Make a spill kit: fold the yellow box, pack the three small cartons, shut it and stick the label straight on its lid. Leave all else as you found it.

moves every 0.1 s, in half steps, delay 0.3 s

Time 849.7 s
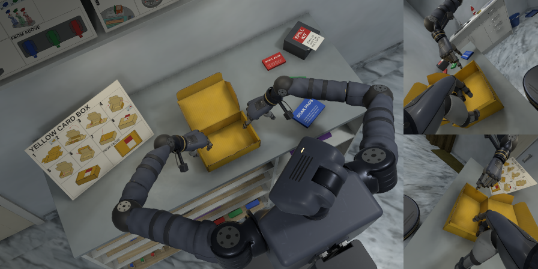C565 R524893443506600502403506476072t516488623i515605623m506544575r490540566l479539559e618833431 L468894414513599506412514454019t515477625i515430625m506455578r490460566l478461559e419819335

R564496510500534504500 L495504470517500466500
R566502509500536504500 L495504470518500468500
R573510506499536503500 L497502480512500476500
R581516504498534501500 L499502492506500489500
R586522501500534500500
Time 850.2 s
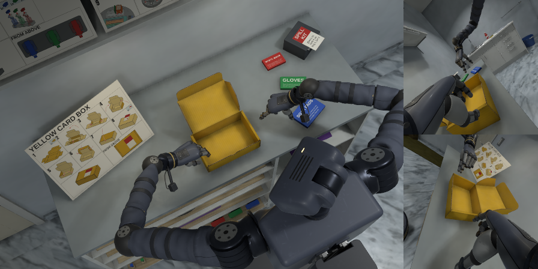C565 R542891447501600500400501509071t516488623i515605623m506544574r490540566l479539560e638829423 L468894406542588522422547459019t515477625i515430625m506456575r490460566l478461559e419830320

R588528501500534500500
R589530498500534500500
R588530496500536500500
R588528496500536500500
R587528497500534500500
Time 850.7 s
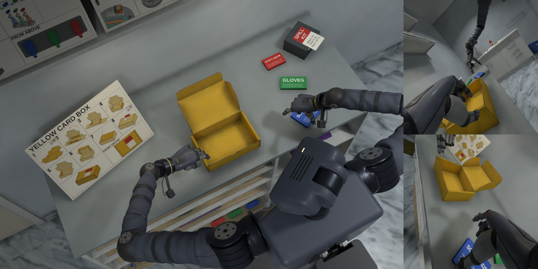C565 R565897447500600499409500541071t516488623i515605623m506544574r490540566l479539560e655821412 L468894405549583526426555462019t515477625i515430625m506456575r490460566l478461559e420834316

R561520498499524498500
R525508499
hold
R498502501500500500500
hold
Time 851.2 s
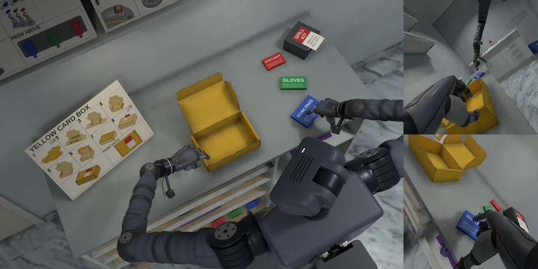C565 R585903447500600499423500564071t516488623i515605623m506544574r490540566l479539560e664812402 L468894405549583526426555461019t515477625i515430625m506456575r490460566l478461559e420834316

hold
hold
hold
L502500499
hold
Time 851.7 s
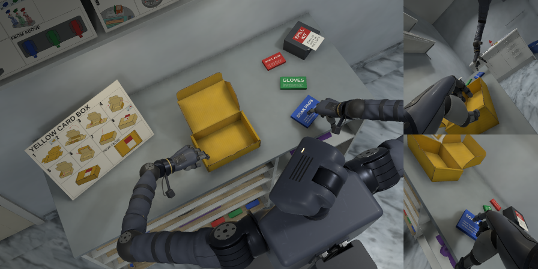C565 R585903447500600499423500564071t516488623i515605623m506544574r490540566l479539560e665812402 L468894405549583526426555461019t515477625i515430625m506456575r490460566l478461559e420834316

hold
hold
hold
hold
hold
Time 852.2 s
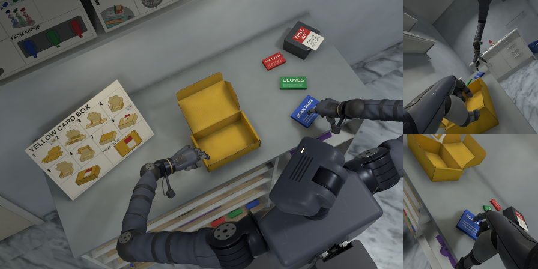C565 R585903447500600499423500564071t516488623i515605623m506544574r490540566l479539560e665812402 L468894405549583526426555461019t515477625i515430625m506456575r490460566l478461559e420834316

hold
hold
hold
hold
hold
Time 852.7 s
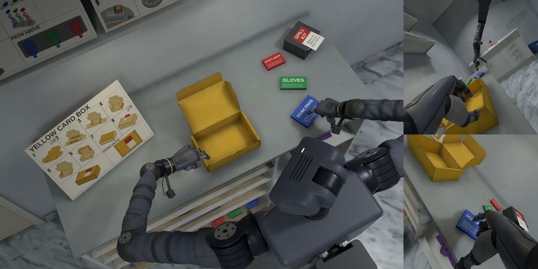C565 R585903447500600499423500564071t516488623i515605623m506544574r490540566l479539560e665812402 L468894405549583526426555461019t515477625i515430625m506456575r490460566l478461559e420834316

hold
hold
hold
hold
hold
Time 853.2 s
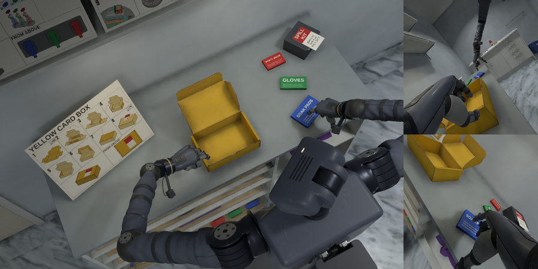C565 R585903447500600499423500564071t516488623i515605623m506544574r490540566l479539560e665812402 L468894405549583526426555461019t515477625i515430625m506456575r490460566l478461559e420834316

hold
hold
hold
hold
hold
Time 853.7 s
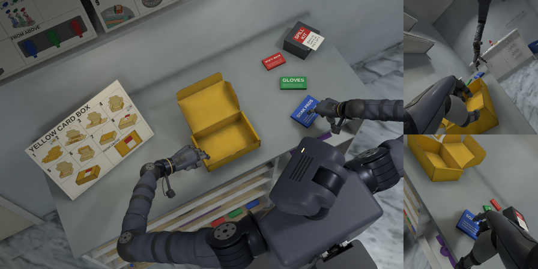C565 R585903447500600499423500564071t516488623i515605623m506544574r490540566l479539560e665812402 L468894405549583526426555461019t515477625i515430625m506456575r490460566l478461559e420834316

hold
hold
hold
hold
hold
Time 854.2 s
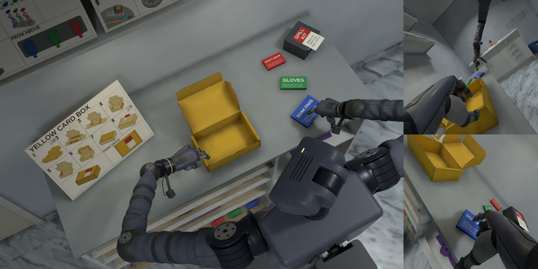C565 R585903447500600499423500564071t516488623i515605623m506544574r490540566l479539560e665812402 L468894405549583526426555461019t515477625i515430625m506456575r490460566l478461559e420834316

hold
hold
hold
hold
hold
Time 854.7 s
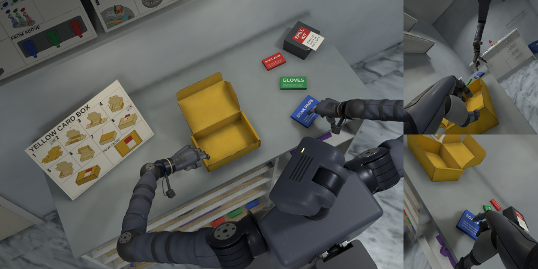C565 R585903447500600499423500564071t516488623i515605623m506544574r490540566l479539560e665812402 L468894405549583526426555461019t515477625i515430625m506456575r490460566l478461559e420834316

Ri501500500m500500501
Ri502500501m499501515r500498507l501500502
Ri504500501m498515536r499505532l502498517
Ri505500501m498547546r497535553l498515542
Rm499558533r497558545l493549544
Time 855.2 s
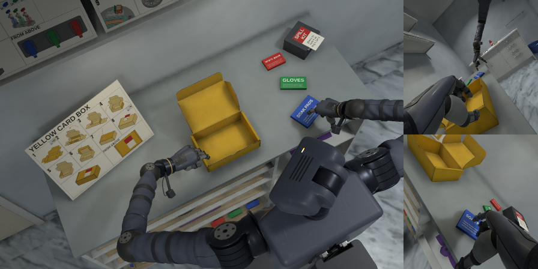C565 R585903447500600499423500564071t516488623i516605623m506544575r490540566l479539560e665812402 L468894405549583526426555461019t515477625i515430625m506456575r490460566l478461559e420834316

Rm500539513r499555522l492562524
Rm500519501r501530503l495543503
Rm500509500r501514498l499520494
Rr500508499l500509495
hold
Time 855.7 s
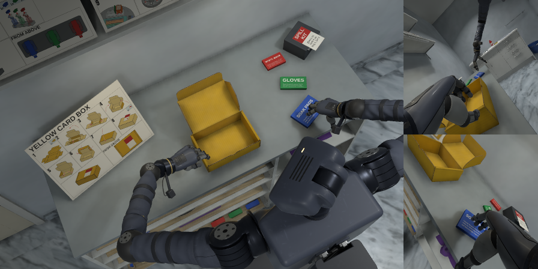C565 R585903447500600499423500564096t515488623i521606624m504599626r487596623l472591608e665812402 L468894405549583526426555461019t515477625i515430625m506456575r490460566l478461559e420834316

Rl500504498
B506500500
B520500500
B534500500
B540500500
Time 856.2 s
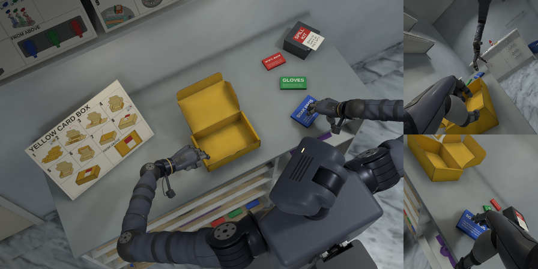C565 R585903447500600500423500564096t515488623i521606624m504606626r488607622l472602603e665812402 L468894405549583526426555461019t515477625i515430625m506456575r490460566l478461559e420834316

B535500500
B521500500
hold
hold
L508494482
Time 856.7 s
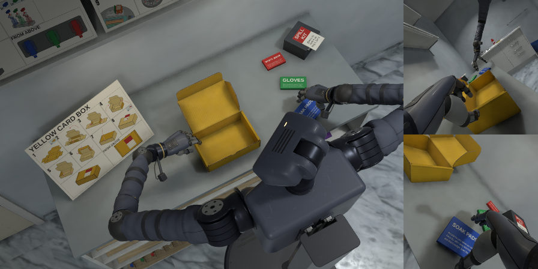C565 R576904464500600499423501564096t516488623i521606624m504606626r488607622l472604602e657812417 L460895422549583525426555461019t515477625i515430625m506456575r490460566l478461559e413834330

hold
hold
hold
hold
hold
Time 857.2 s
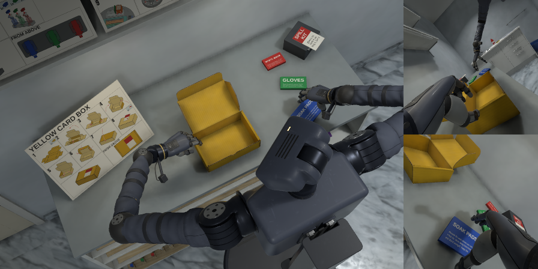C565 R577903462500600500423500564096t516488623i521606624m504606626r488607622l472604602e657812418 L461894419549583526426555462019t515477625i515430625m506456575r490460566l478461559e412834331

hold
R498504501
R489532504
R484558502500502500500
R489558500
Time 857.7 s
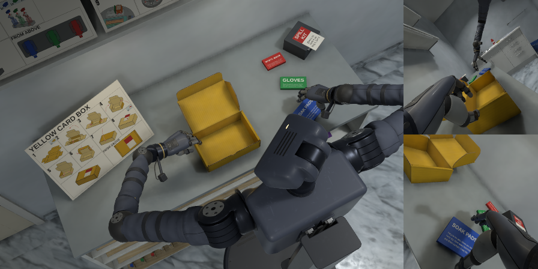C565 R577903462500600500423500564096t516488623i521606624m504606626r488607622l472604602e657812418 L461894420549583526426555462019t515477625i515430625m506456575r490460566l478461559e412834331

R497544499
R499524498
hold
hold
hold
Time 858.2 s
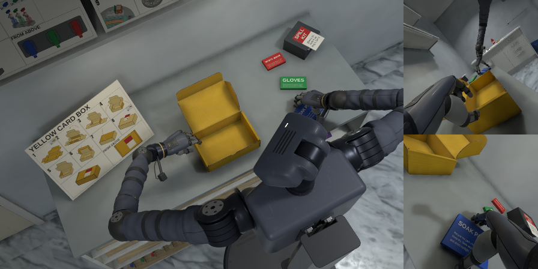C565 R575916463500600499424500565096t516488623i521606624m504606626r488607622l472604602e653821420 L461894420549583526426555461019t515477625i515430625m506456575r490460566l478461559e412834331

R500500500t499509501i500496501m500496499r500496500l500497502
Rt499516501i500488501m500488499r500488500l500491505
Ri500487501m500489500
Rt500506500i500491500m500494500r500490499l501492504
Ri500500501m500499500r500500499
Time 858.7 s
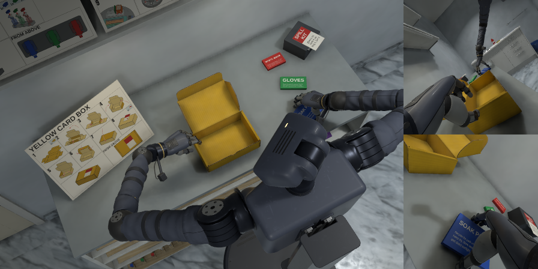C565 R574916463500600500424500565095t515493624i521602625m504603625r488604622l472602603e653822420 L461894420549583526426555461019t515477625i515430625m506456575r490460566l478461559e412834331

Rt500512501i500496501m500498500r500499500
Rt500521500i500492501m500496500r500498501
Rt500526500i500487501m500493501r500496501
Rm500493500
Rt500524499m500492500r500497500
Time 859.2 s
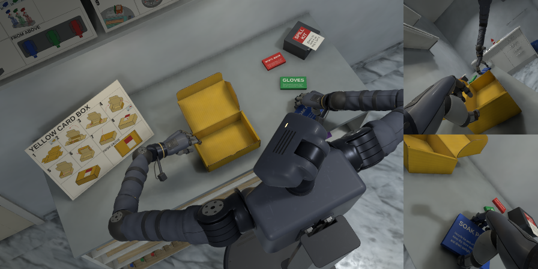C565 R574916463500600500424500565080t515500624i521596626m504596625r488596621l473591609e653822420 L461894420549583526426555461019t515477625i515430625m506456575r490460566l478461559e412834331

hold
hold
hold
hold
R500496500i500487501r500496501
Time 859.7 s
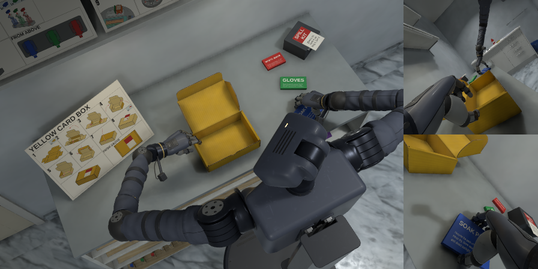C565 R574916463500600500424500565078t515502625i521596626m504596625r488596621l473591609e653822420 L461894420549583526426555461019t515477625i515430625m506456575r490460566l478461559e412834331

R497474499
R490446497
R474428493500502500500
R456424485500506500500
R437434475500512500500
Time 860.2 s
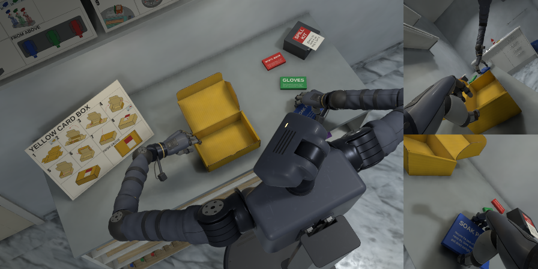C565 R574912463500600500424500565078t515502624i521595626m504596625r487596622l473591609e653821420 L461894420549583526426555461019t515477625i515430625m506456575r490460566l478461559e412834331

R425452466499520498500
R417470461499526498500
R413480458500530500500t499523499r501497500e440582529
R412484459500532500500e424590531
R412486459500530500500e409594526
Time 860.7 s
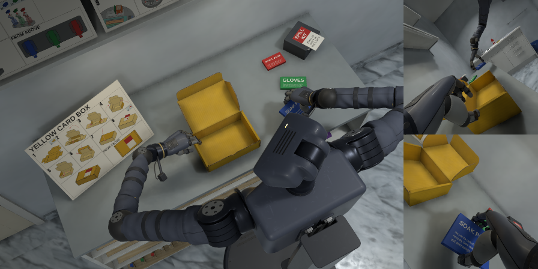C565 R559896456500600499432501574078t515502624i521595626m504596625r487596622l473591609e652821422 L461894420549583526426555461019t515477625i515430625m506456575r490460566l478461559e412834331

R410490460500522500500e399590521
R410494460500516500500e391578518
R408498462501510497500e390566514
R408498467e390554508
R408500467e394542504
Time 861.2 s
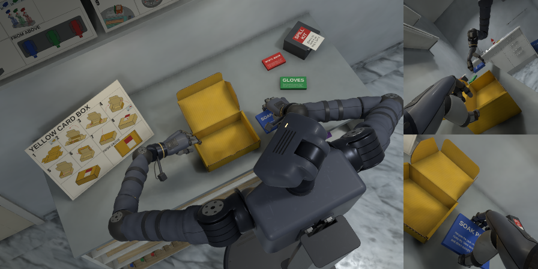C565 R534892445499600499453500588078t515502624i521595626m504596625r488596622l473591609e631845429 L461894420549583526426555461019t515477625i515430625m506456575r490460566l478461559e412834331

R408500467500500500500e396534501
R408502467e397528494
R408500467e398520492
R408500467e401512487
R413500469e411508485
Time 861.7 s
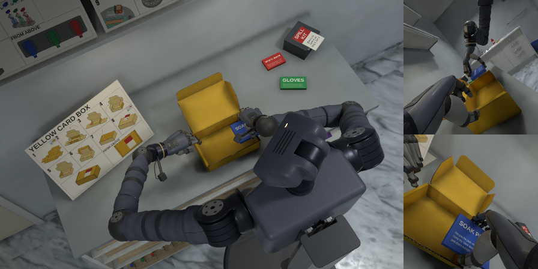C565 R509892436500600500456500590078t515502624i521595626m504596625r488596622l473591609e601859430 L461894420549583526426555461019t515477625i515430625m506456575r490460566l478461559e412834331

R447500479
R483498494
hold
hold
hold
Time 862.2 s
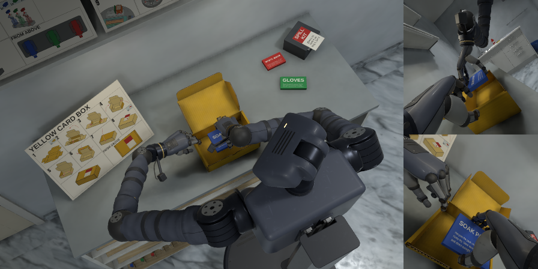C565 R489892428501600500456501590078t515502624i521595626m504596625r488596622l473591609e577862427 L460895420549583526426555461019t515477625i515430625m506456575r490460566l478461559e412834331

hold
R498538501
R499574503
R501586504
R501578504e514512486
